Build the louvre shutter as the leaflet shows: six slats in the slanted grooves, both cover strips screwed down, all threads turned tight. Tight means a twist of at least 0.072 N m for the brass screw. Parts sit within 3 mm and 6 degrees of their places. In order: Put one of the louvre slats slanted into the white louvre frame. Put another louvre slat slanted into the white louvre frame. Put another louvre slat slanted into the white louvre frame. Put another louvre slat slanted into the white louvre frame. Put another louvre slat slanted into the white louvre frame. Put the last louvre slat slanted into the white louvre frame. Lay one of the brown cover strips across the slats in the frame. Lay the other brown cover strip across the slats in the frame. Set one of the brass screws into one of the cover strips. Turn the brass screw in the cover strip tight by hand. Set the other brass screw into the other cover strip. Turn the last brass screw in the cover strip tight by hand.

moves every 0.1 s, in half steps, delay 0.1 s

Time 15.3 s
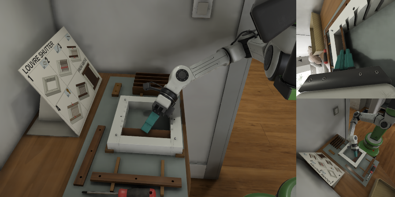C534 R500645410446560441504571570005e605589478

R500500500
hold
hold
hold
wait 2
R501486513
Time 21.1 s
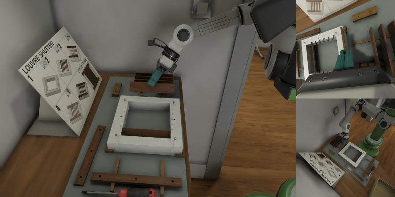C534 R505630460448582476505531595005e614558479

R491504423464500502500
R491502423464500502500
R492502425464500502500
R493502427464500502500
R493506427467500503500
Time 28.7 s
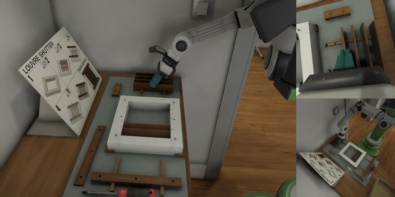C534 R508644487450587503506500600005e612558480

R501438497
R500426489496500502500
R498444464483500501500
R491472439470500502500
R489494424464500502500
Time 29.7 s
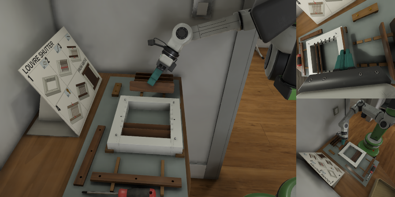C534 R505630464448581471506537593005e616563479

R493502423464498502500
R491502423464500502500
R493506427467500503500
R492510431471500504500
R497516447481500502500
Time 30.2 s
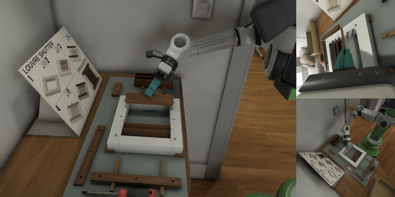C534 R502631442446564445504567575005e615581478

R498518464
R499512483
hold
hold
hold
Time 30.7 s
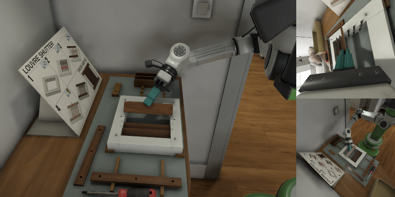C534 R502634435446561442504571571005e615584477

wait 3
R499506494
R499512487
R497516484
R498516486
R499518483
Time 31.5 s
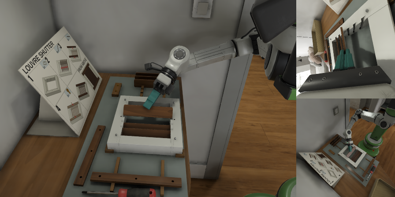C534 R502637432446561442504571571005e614586477

R499520478
R499522477500500500500
R498524475
R499522477
R500520480
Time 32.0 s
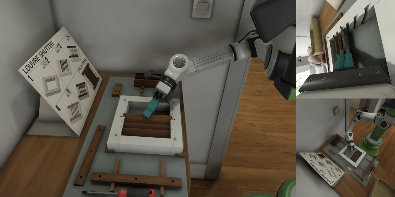C534 R501643427446561442504571571005e612588477

R500510489
R500504496500500500510
R501500497500500500507
hold
hold
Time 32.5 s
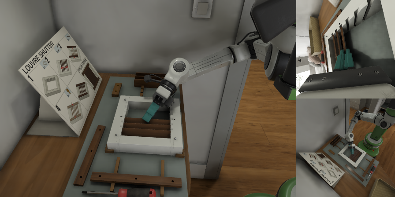C534 R501645425446561442504571571008e611590477

hold
hold
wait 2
R502486514
R502470530500500500508
R503454553504500498500
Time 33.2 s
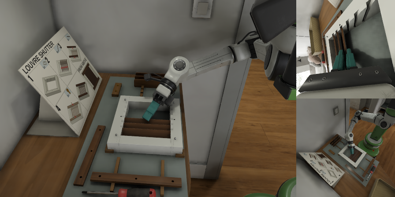C534 R501642428446561442504571571012e612588477

R505446572510500498500
R508460590523500497500
R510482600533498497500
R511494606538498497500
R512494608540500496500
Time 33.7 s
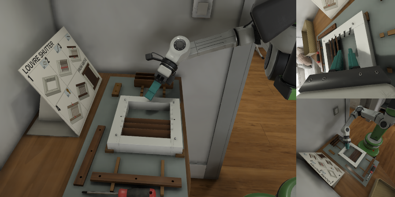C534 R504634451449574456505553584020e615573479

R512494608540500496500
R512494608539500494500
R510492609539498494500
R509490607541498495500
R510492605540500496500
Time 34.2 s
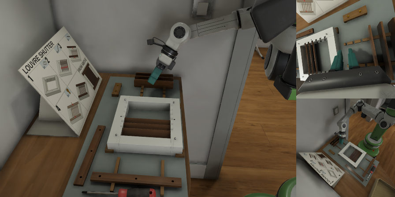C534 R506632477452586482506523597020e614561480

R510494594535500496500
R507506567524500496500
R505516537514500498500
R503514516
hold
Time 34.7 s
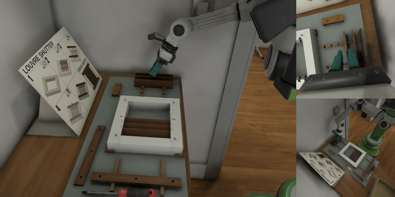C534 R508634496454589502506500600020e612554480

R500500500
hold
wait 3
R500510500
R500524500
R500534500
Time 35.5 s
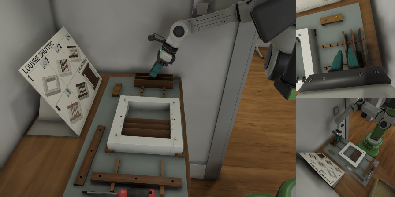C534 R508635496454589502506500600020e612555480

R500538500
R499534498
R499526498
R502514499
hold
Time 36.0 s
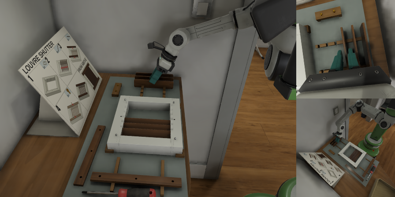C534 R508644496454589502506500600020e610560480

hold
R500498500500500500480
hold
hold
hold
hold
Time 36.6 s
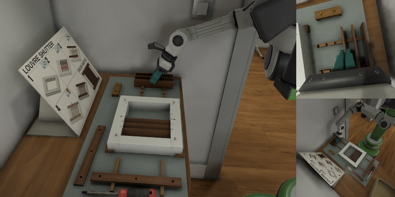C534 R508644496454589502506500600005e610561480

hold
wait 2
R500484500
R500464500
R501438497
R500424489496500500500
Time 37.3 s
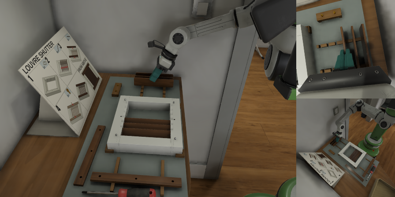C534 R508640496454589503506500600005e611558480

R495442463483500501500
R492474436470500502500
R491496423464500502500
R492502421464500502500
R491504419464498502500
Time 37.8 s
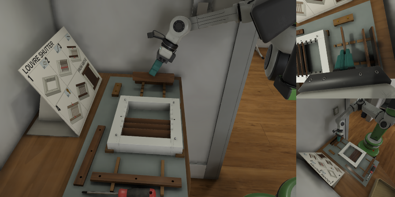C534 R507629482453587484506521598005e613559480

R491504419464498502500
R492504421464500502500
R490504421464500502500
R491504423464500502500
R491502423464500502500
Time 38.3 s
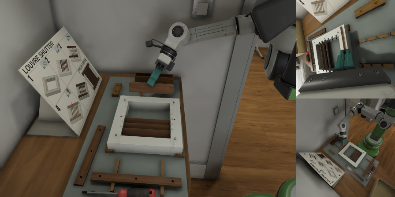C534 R505630463452578459505549587005e614569480

R494504424466500502500
R493510429472500501500
R494516446483500501500
R496518465492500501500
R500512485
